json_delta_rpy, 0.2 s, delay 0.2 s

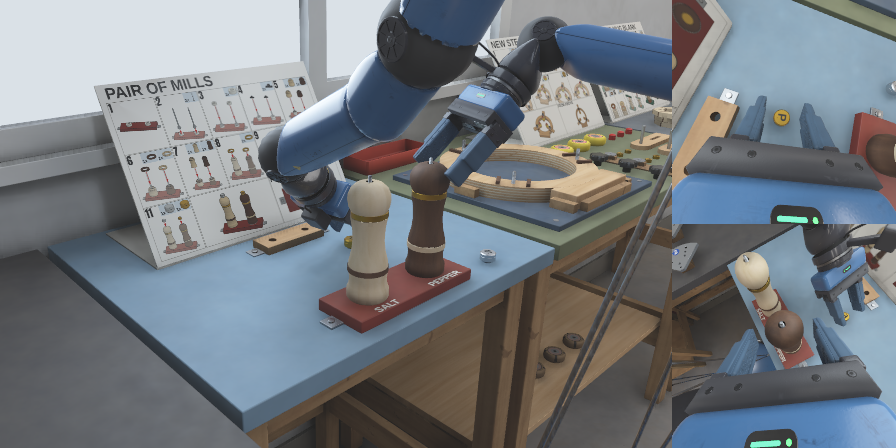R 388 5 166, 24 66 -71, 94 -35 0, 77. L 555 14 27, 12 -70 -71, -99 -17 0, 49. Base. Camera -141 687 422, 68 -63 -38, -67 -74 0

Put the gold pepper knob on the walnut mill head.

{"right": {"position": {"x": 1.3, "y": -16.3, "z": -2.2}, "rotation": {"roll": 0.0, "pitch": -0.1, "yaw": 4.1}}, "left": {"position": {"x": -0.1, "y": -0.2, "z": -3.7}, "rotation": {"roll": -0.2, "pitch": 0.1, "yaw": 0.0}, "grip": 0.15}}
